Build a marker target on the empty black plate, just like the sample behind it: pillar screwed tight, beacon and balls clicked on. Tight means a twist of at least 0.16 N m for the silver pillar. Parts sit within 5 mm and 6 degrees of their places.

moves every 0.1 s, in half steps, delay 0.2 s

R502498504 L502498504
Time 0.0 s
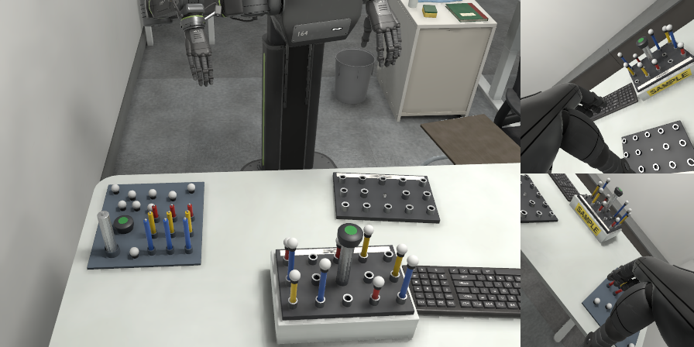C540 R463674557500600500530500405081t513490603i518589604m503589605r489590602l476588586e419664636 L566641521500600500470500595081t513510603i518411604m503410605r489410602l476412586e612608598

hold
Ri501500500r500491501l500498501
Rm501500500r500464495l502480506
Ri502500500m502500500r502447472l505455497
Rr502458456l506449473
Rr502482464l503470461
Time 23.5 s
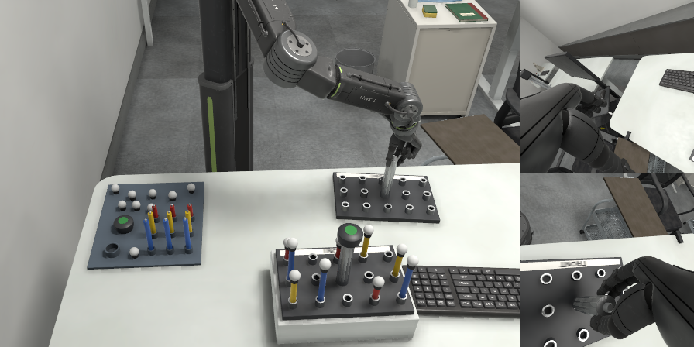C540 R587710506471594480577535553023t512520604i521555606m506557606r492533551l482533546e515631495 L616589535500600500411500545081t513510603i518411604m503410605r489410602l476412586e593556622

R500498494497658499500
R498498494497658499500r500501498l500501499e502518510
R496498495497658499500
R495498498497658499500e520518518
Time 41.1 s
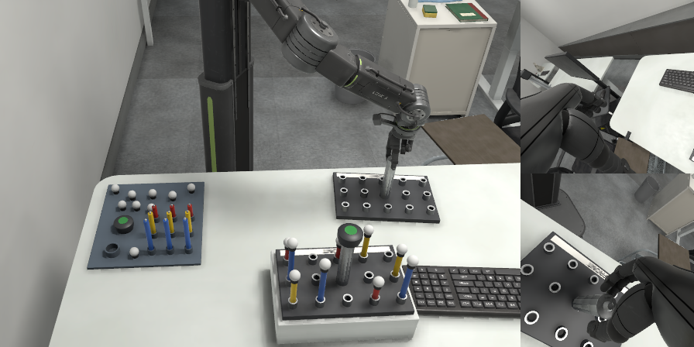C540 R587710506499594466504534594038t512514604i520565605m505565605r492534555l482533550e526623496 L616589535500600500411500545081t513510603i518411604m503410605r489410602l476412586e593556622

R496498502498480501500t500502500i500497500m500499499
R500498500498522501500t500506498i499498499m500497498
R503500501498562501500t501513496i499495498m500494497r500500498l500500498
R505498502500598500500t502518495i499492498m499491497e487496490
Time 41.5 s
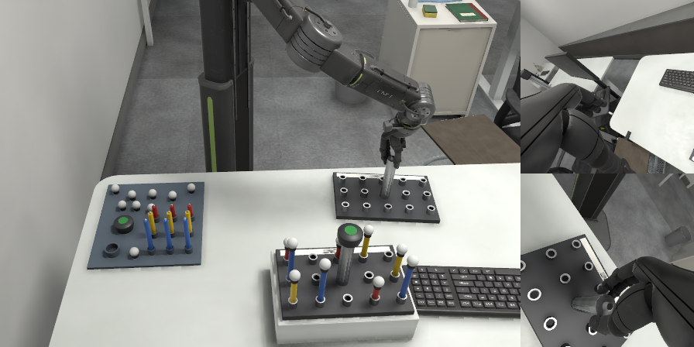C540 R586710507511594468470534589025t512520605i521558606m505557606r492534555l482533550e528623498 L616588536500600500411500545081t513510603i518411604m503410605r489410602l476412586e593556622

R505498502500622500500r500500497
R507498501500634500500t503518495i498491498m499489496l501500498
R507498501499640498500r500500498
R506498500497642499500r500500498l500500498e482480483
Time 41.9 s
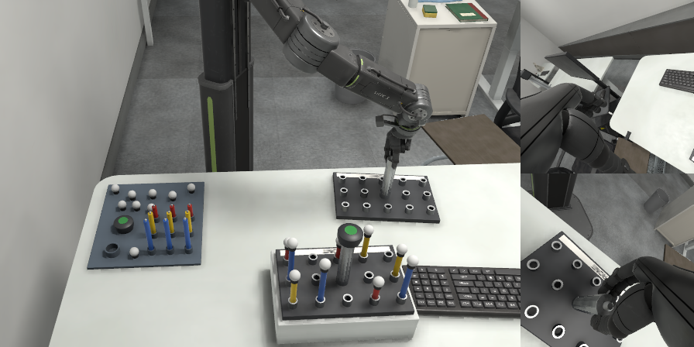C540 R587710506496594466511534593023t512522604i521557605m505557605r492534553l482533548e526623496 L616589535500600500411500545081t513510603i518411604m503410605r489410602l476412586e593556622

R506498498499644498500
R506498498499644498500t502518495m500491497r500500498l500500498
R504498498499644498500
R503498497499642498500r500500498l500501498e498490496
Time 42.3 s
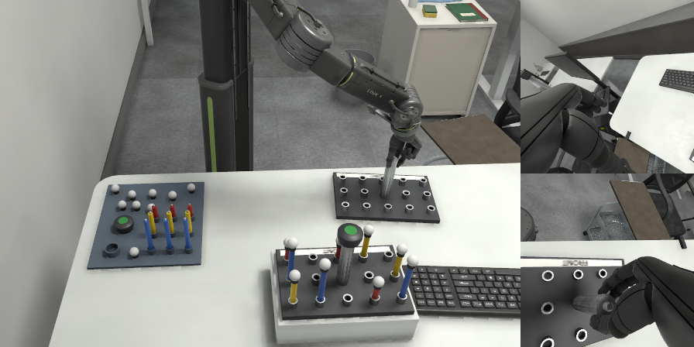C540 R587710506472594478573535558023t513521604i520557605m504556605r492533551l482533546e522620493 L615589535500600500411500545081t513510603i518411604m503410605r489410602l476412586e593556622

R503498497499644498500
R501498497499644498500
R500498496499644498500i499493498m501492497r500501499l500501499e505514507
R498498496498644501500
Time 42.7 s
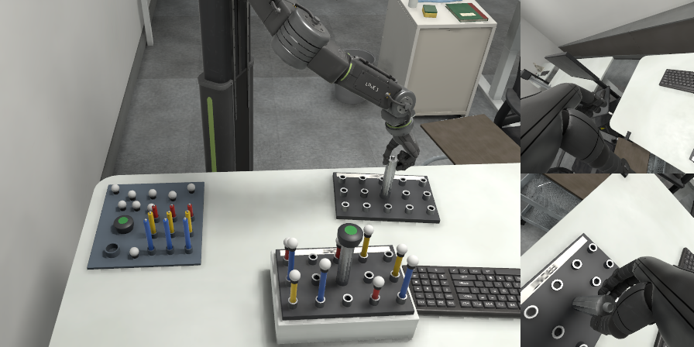C540 R587710506466594504593535488023t511520605i520556605m504556605r492533549l482534544e520618492 L615589535500600500411500545081t513510603i518411604m503410605r489410602l476412586e593556622

R498498496498644501500
R497498499498644501500e520522518
R497496499498640501500t505516496i499495499m500493498r499501500
R498496501498616501500t503506499i500498499m500497499r500501500
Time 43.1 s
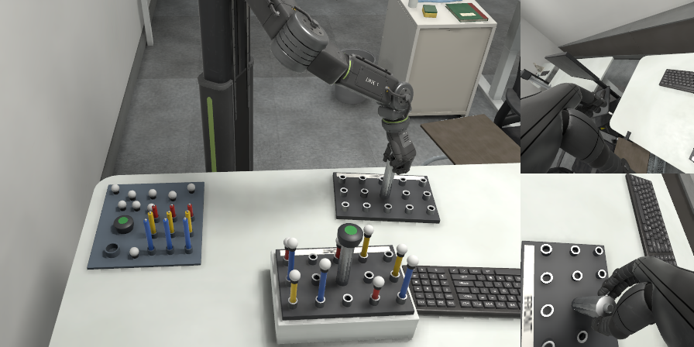C540 R587710505479594528556535425023t509520604i520555605m505556605r492534548l482535543e520621493 L615588535500600500411500545081t513510603i518411604m503410605r489410602l476412586e593556622

R499498503498584501500t501499500i500501500m500501500r500499500
R501498502500550500500t501499500i500502500r500499500
Rt502499500i500503500m500502500
Rt501498500i500503500m500502500
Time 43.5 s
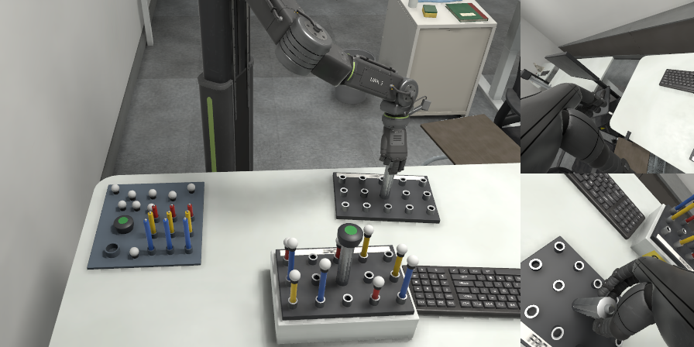C540 R587710505501594534498534406025t507519604i520555605m505556605r492535548l482535543e523624495 L615589535500600500411500545081t513510603i518411604m503410605r489410602l476412586e593556622

Rt502496500i500505500m500505500r500500501l500500501
Rt502495500i500506501m500507500r500499502l500499503
Rt503497500i500505500r500501504
Ri500503500r500500504l501499504
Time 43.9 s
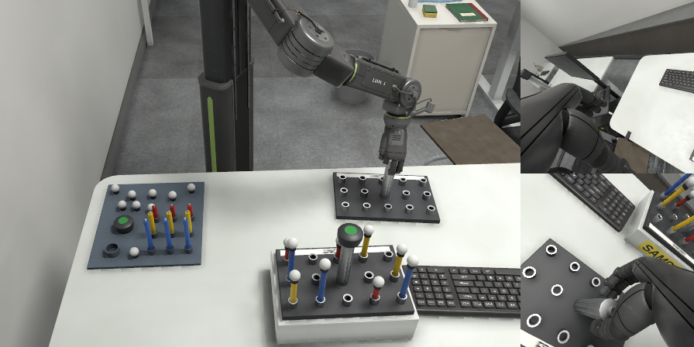C540 R587710505505594534488534407031t509516604i520559605m505560606r492534548l482535543e523625496 L616589535500600500411500545081t513510603i518411604m503410605r489410602l476412586e593556622

R499498503500498500500r500499503l500500503
R502498504500470500500t501500500r500499503
R503498503500436500500l500500501e500486494
R504498505500402500500r500501502l501499502
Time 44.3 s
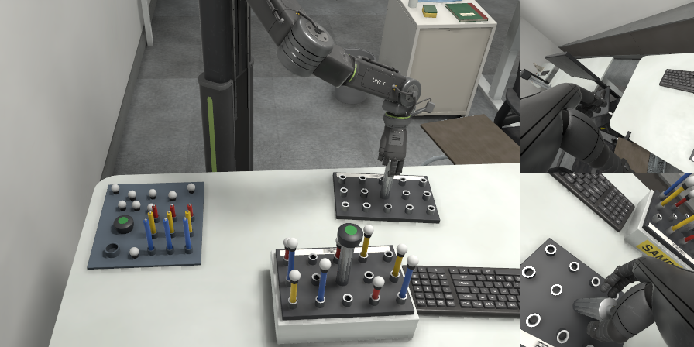C540 R587710505505594534488534407039t512513604i520564605m505566606r492533552l482534547e523625496 L616589535500600500411500545081t513510603i518411604m503410605r489410602l476412586e593556622

R504496505500378500500
R505498507500366500500e490478487
R505496507500360500500
R504498509500358500500
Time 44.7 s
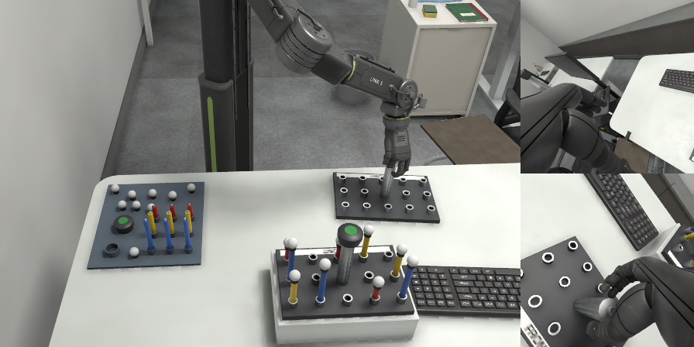C540 R587710506486594532538535414039t513513604i520565605m505566606r492534555l482533550e521621493 L616589535500600500411500545081t513510603i518411604m503410605r489410602l476412586e593556622

R502496510500358500500
R502498510500358500500m500499500e506486500
R499496509501358497500e509486501
R499498509501356497500
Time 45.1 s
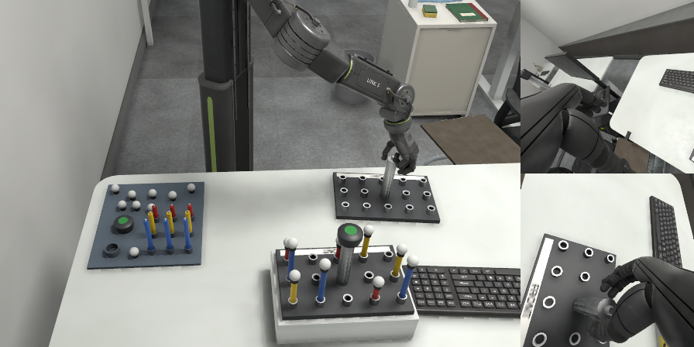C540 R587710506467594512587535466039t513513604i520565605m505566606r492534555l482533550e521618492 L616589535500600500411500545081t513510603i518411604m503410605r489410602l476412586e593556622

R497496510501356497500
R497496510502356499500
R495498509502356499500
R492498507502356499500
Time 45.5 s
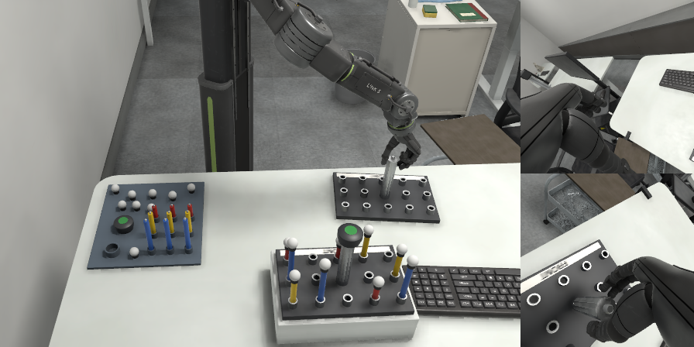C540 R587710506467594488589535530039t513513604i520565605m505565606r492534555l482533550e522618492 L616589535500600500411500545081t513510603i518411604m503410605r489410602l476412586e593556622

R492498507502356499500e526516522
R491498506502356499500
R491498504500360500500t500502500i500498500m500497500
R493498503500384500500t500508500i500492500m500492500
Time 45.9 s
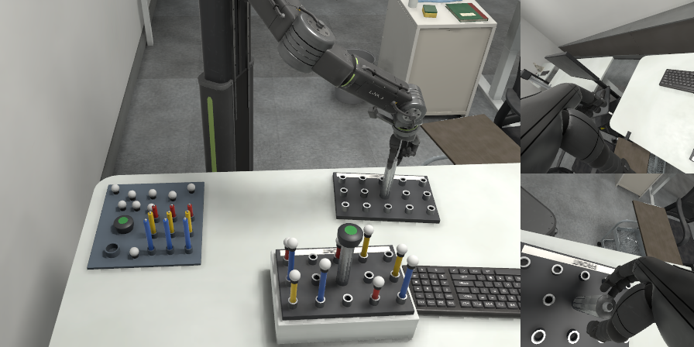C540 R587710506485594469540535585039t513513604i520565605m505565606r492534555l482533550e524622495 L616589535500600500411500545081t513510603i518411604m503410605r489410602l476412586e593556622

R494498502500416500500t500512500i500488500m500487500
R496498502500450500500t500512500i500488500m500489500
R496498502498480501500t500505500i500499500m500499499
R500500500498522501500t500506498i499497498m500497497e505500502
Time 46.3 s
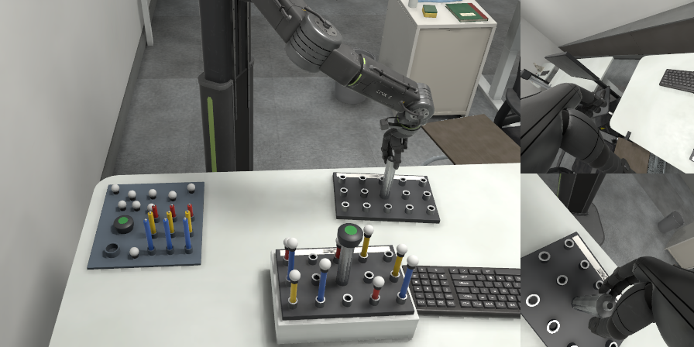C540 R587710507510594467475534591024t513520605i520558606m505556606r492534555l482533550e528623498 L616589535500600500411500545081t513510603i518411604m503410605r489410602l476412586e593556622

R503500501498562501500t501513496i498493497m500493496r500500498l500500498
R505498502500600500500t502517494i498490497m500490496
R505498502500624500500r500500497e476492484
R506498500499636498500l500500498
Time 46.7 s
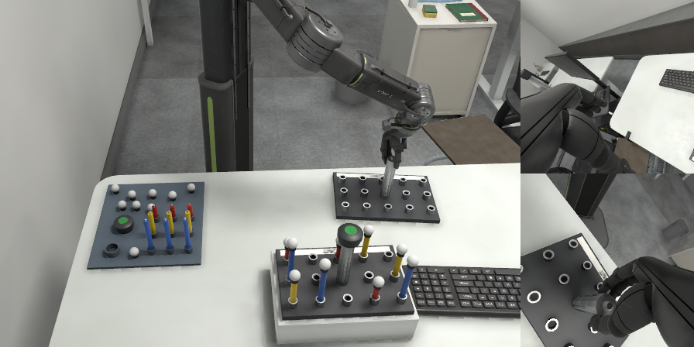C540 R587710506507594466481534592023t512521605i520558605m505557605r492534555l482533549e528623498 L616589535500600500411500545081t513510603i518411604m503410605r489410602l476412586e593556622

R506498500499642498500r500500498
R506498500499644498500m500491497r500500498l501500498e482478483
R506496498499646498500
R506496498499646498500i499492498r500500498l500501498
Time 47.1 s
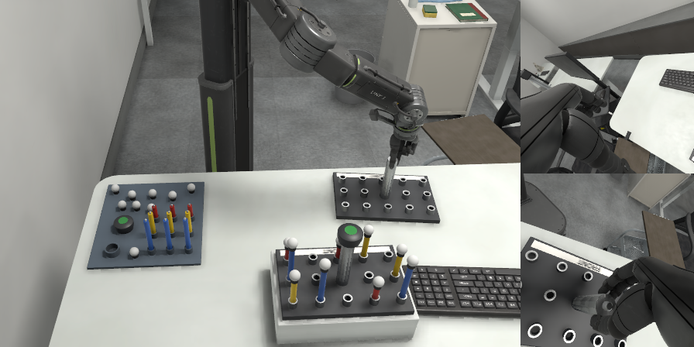C540 R587710506483594470546535582023t512521604i520557605m505556605r492534552l482533547e524621495 L616589535500600500411500545081t513510603i518411604m503410605r489410602l476412586e593556622

R503496497499644498500
R503496497499644498500t503518495m500492497r499501498l500500498e498490496
R501496497499644498500
R501496497499646498500l500501499
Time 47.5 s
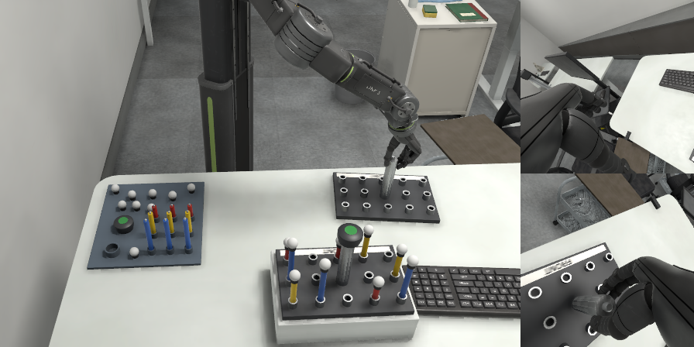C540 R587710506466594491591535523023t512520604i520556605m505556605r492534549l482534545e521618492 L616589535500600500411500545081t513510603i518411604m503410605r489410602l476412586e593556622

R501496497499646498500e507514508
R499496498499646498500r500501499
R499496498498646501500
R497496499498646501500e525520518
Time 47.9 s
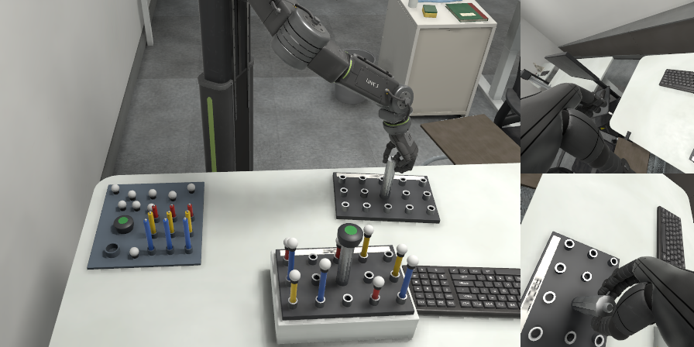C540 R587710505473594521574534443023t511520604i520556605m505555605r491534548l482535543e521619492 L615588535500600500411500545081t513510603i518411604m503410605r489410602l476412586e593556622

R498496501498642501500t505515497i499495499m500494498r500501499
R498496501498618501500t503506499i500498499m500498499r500501500
R501496502500586500500t501500500i500501500m500501500r500499500
R501498502500550500500t502499500i500502500m500501500r500499500
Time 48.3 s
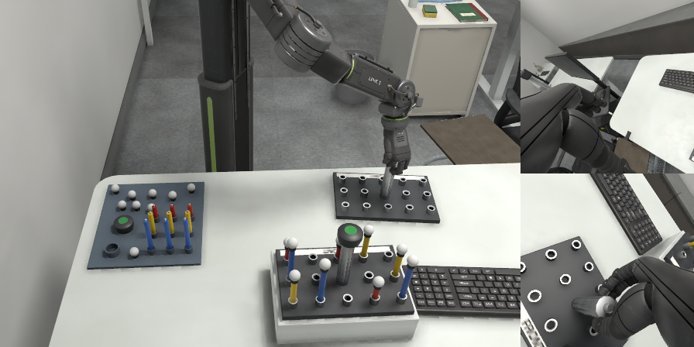C540 R586710505493594533520534408023t509520604i520555605m505556605r492535547l482535543e523621494 L615588535500600500411500545081t513510603i518411604m503410605r489410602l476412586e593556622

Rt502499500i500503500m500502500
R499498503t501498500i500503500m500502500
Rt501496500i500505500m500506500r500500501l500500501
Rt502495500i500506500m501507500
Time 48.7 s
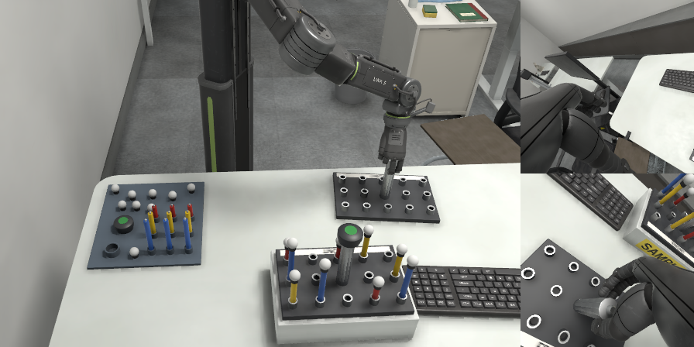C540 R587710505506594533485534407027t509518604i520557605m505558605r492535547l482535543e524623496 L616589535500600500411500545081t513510603i518411604m503410605r489410602l476412586e593556622

Rt502497500r500499505l500498504
Rt502499500m500502500r500499504l500499503
R499498503500496500500i500501500
R501498502500470500500r500500502l501499502
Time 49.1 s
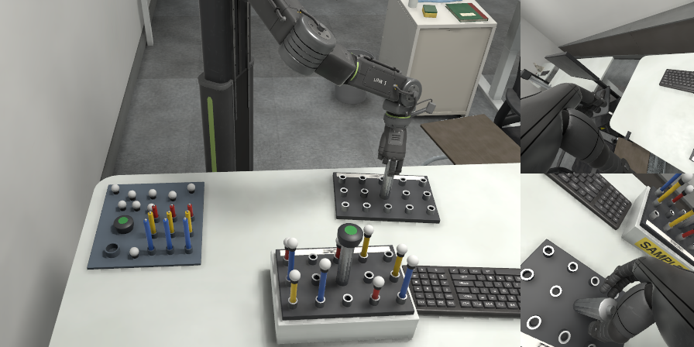C540 R587710505506594533484534407038t511513604i520563605m505565605r492534550l482534545e524623496 L616589535500600500411500545081t513510603i518411604m503410605r489410602l476412586e593556622

R503498503500436500500l501499502e498488494
R506498504500402500500r500500502l501499502
R507496506500378500500r500500502
R505498507500364500500l500500501e486480486
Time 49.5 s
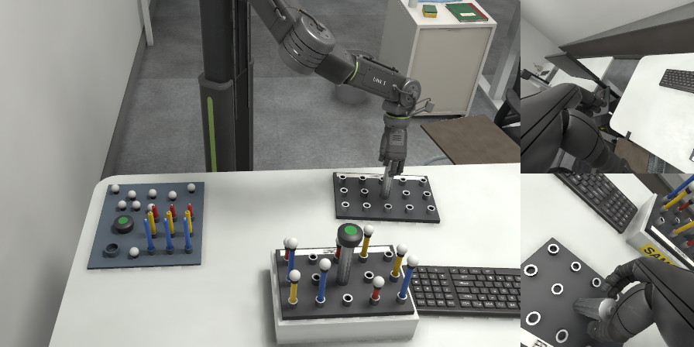C540 R587710505501594534496534406039t512513604i520564605m505565605r492534553l482533548e524623495 L616589535500600500411500545081t513510603i518411604m503410605r489410602l476412586e593556622

R503498507500358500500e488478487
R503498507500356500500e496478491
R501498508500356500500e500480494
R502496510500356500500e508484499
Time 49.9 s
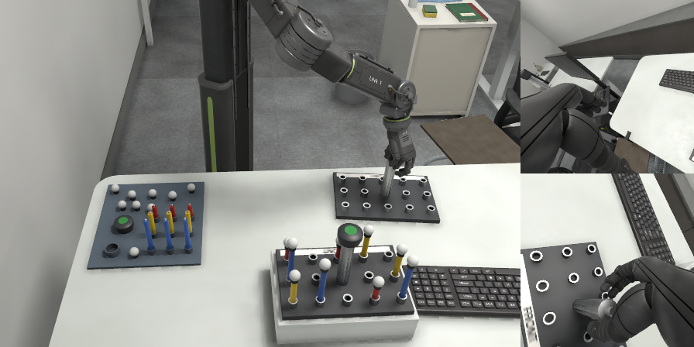C540 R588710506478594527558535427039t512513604i520564605m505565605r492534555l482532550e522620493 L616589535500600500411500545081t513510603i518411604m503410605r489410602l476412586e593556622

R500496511502356499500
R499496509501356497500
R497498508501356497500
R495498509501354497500
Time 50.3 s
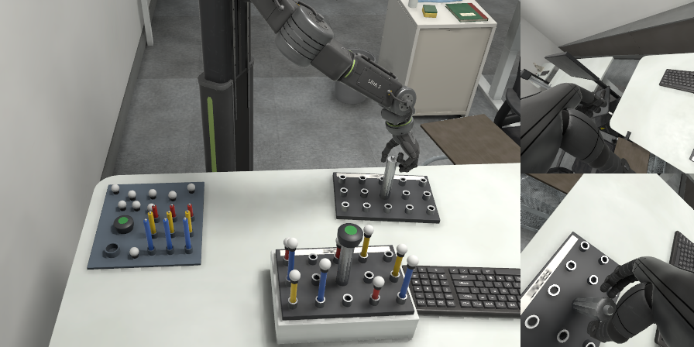C540 R587710506464593503593536491039t512513604i520564605m505565605r492534555l482532550e522617492 L616589535500600500411500545081t513510603i518411604m503410605r489410602l476412586e593556622

R495498509502354499500
R493496509502354499500e523524519
R492496507502354499500e528516521
R492498507502354499500
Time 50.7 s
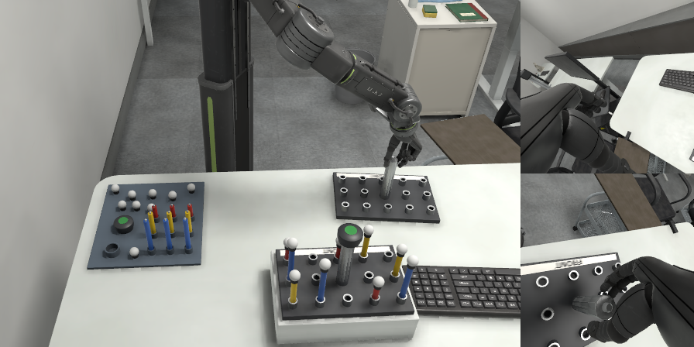C540 R587710506473594477571535561039t512513604i520564605m505565605r492534555l482532550e523619493 L616589535500600500411500545081t513510603i518411604m503410605r489410602l476412586e593556622

R491498504500358500500t501502500i500499500m500498500
R493498503500382500500t501508500i500493500m500492500
R494498502500414500500t500512500i500489500m500488500
R496498502501450502500t500511500i500489500m500488500
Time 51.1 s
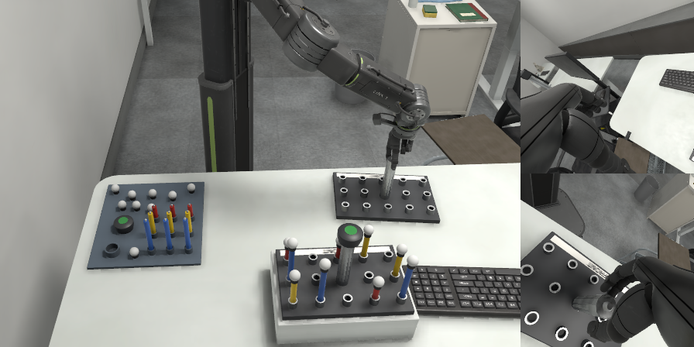C540 R587710506498594465505535594038t512514604i520564605m505565605r492534555l482532550e526622496 L616589535500600500411500545081t513510603i518411604m503410605r489410602l476412586e593556622

R499498503500480500500t500504500i500498500m500497500
R501498502498522501500t500505498m500498498e505498502
R503500501498562501500t501513496i499495498m500495497r500500498l500501498
R505498502498598501500t501518494i498492497m500492496l501500498
